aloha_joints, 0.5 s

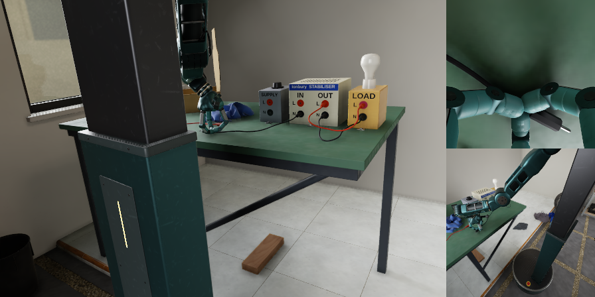R joints -52 37 45 -38 -98 -66, 414 317 -1, 1 -2 -100, -48 88 -2, 0, tips 0 -6 132, 8 5 136, -8 5 136. Torso joints 804. Base. Camera -435 -523 305, 70 65 -30, 66 -74 -8
[-0.912, 0.639, 0.780, -0.658, -1.717, -1.155, 0.00, 0.000, -0.006, 0.132, 0.008, 0.005, 0.136, -0.008, 0.005, 0.136, 0.804, 0.000, 0.000, 0.000]

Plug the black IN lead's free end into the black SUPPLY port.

[-0.912, 0.643, 0.766, -0.657, -1.710, -1.149, 0.06, 0.000, 0.003, 0.125, -0.016, -0.009, 0.114, 0.016, -0.009, 0.115, 0.804, 0.000, 0.000, 0.000]
